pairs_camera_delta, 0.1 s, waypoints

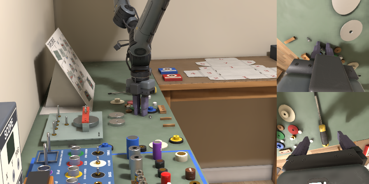R 3 -59 1883, 2 96 27, -1 -27 96, 94. L 9 72 1637, 1 96 27, -86 -13 50, 20. Base. Camera 526, -2 -96 -27

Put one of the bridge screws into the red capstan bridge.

R: position x=+0 y=+0 z=+0 | L: position x=+0 y=+3 z=+1 rotation rx=+0.0 ry=-0.8 rz=-0.1 grip=-20 | base forward=+0 left=+0 turn_left=+0.0
